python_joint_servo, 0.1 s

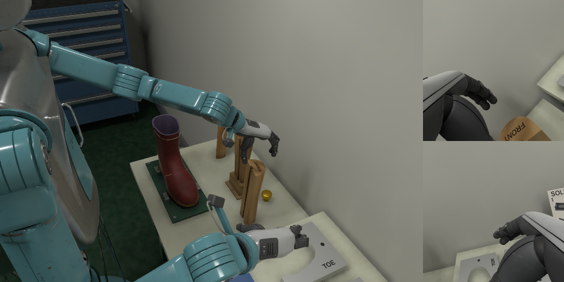R joints 3 17 32 124 49 -78 36, 451 -348 356, 39 64 -66, 86 -50 2, 96, tips 15 -12 123, 21 106 124, 4 106 125. L joints 65 -4 -68 61 17 -66 56, 607 -65 277, 14 -2 -99, -98 15 -14, 72, tips 15 -3 124, 21 -90 126, 4 -90 125. Torso joints 379. Base. Camera 155 -686 924, 34 71 -62, 91 -42 1
right.servo_j([0.061, 0.301, 0.554, 2.166, 0.855, -1.365, 0.628])
right.gripper.move(0.096)
right.move_thumb(0.015, -0.012, 0.123)
right.move_index(0.021, 0.106, 0.124)
right.move_middle(0.004, 0.106, 0.125)
left.servo_j([1.126, -0.069, -1.190, 1.066, 0.288, -1.145, 0.980])
left.gripper.move(0.072)
left.move_thumb(0.015, -0.003, 0.124)
left.move_index(0.021, -0.090, 0.126)
left.move_middle(0.004, -0.090, 0.125)
torso.move(0.379)
base.move(0.000, 0.000, 0.000)

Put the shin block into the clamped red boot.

left.servo_j([1.120, -0.073, -1.211, 1.039, 0.287, -1.116, 0.994])
left.gripper.move(0.070)
left.move_thumb(0.015, -0.006, 0.124)
left.move_index(0.021, -0.089, 0.126)
left.move_middle(0.004, -0.088, 0.125)
